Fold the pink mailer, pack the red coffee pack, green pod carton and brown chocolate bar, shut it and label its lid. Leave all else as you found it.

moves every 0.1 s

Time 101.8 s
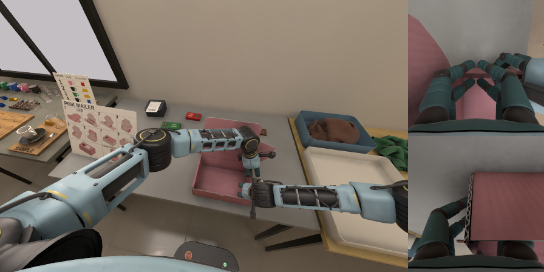C549 R552665309508592539402500518007t519487629i519510628m481508626r481487629e609575266 L557647325533594493482499402005t519511631i519490631m481490630r481510630e468578305

Lm500498503
Rt500502499m500494497r500507497 L499512499m500498503r500502503
Rt500501500i500499500m500498499r500502499 L501500498500501500500
Rt500499500i500501500m500501500r500499500 L500487497500502500500t500507500i500493500m500490503r500510503
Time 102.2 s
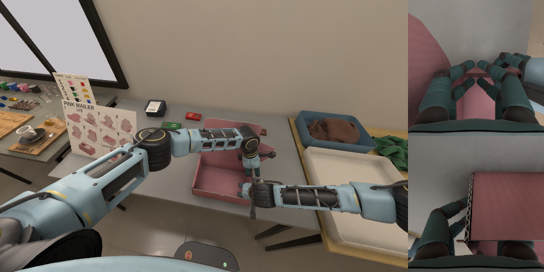C549 R552665309507592539402500518008t519486629i519510628m481508626r481486629e609575266 L556646324533594493482499402005t519511631i519490631m481490631r481509631e468577305

Rt500497500i500504500m500503500r500497500 L490474496t500515500i500485500m500479502r500521502
Rt500496500i500505500m500504500r500496500 L476464495500502499500i500483500m500480501r500523501
Rr500497500 L457468494i500484499m500490499r500512499e452483518
R498499498500500500500m500501500 L445475495i500493499m500498498r500502498
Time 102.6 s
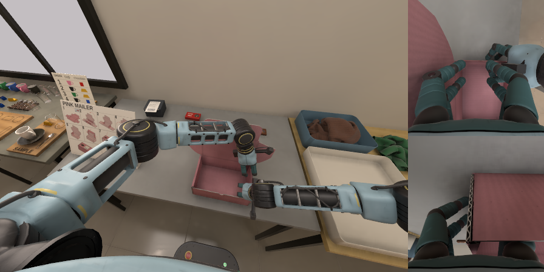C549 R551664308507592539402500518016t519483629i519514628m481512626r481482629e608574265 L548636322534594493481500402036t519525631i519473631m481472633r481529633e458574308

L438482496i500499500m500502498r500497498
R499498499 L436486496i500503500m500502499r500497499
R499489495 L439488496
R498477490i500501500m500501500 L446489496
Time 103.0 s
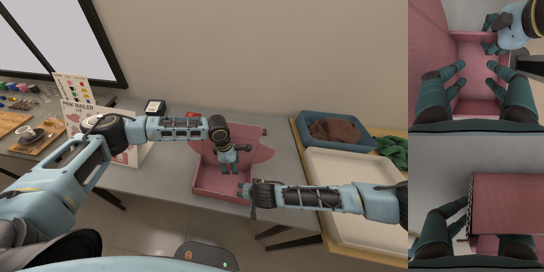C549 R551663307507592539402500518017t519482629i519515628m481512626r481482629e609574264 L528632322534594493481500402035t519526631i519474631m481474631r481526631e437571310

R497467485t500498501i500504502m500505503r500498501 L463492497r500499500
R497462483t500496501i500506502m500508504r500497501
R498459482i500506502m500508504
R501459483r500497501e511480492
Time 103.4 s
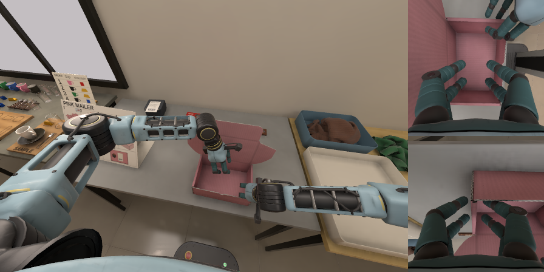C549 R550650302507592539402500518025t519479630i519520630m481519629r481480630e613569262 L522630321534594492480499402035t519526631i519474631m481474631r481526631e429570309

R506462486t500499501i500503501m500504502
R510467489t500499501m500503501
R509478493
hold
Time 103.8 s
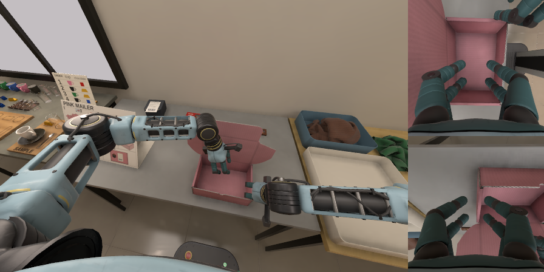C549 R553640299507592539402500518028t519478631i519522631m481522631r481478631e618563257 L521630321533594492480499402035t519526631i519474631m481474631r481526631e429570309

L499499499
hold
hold
hold
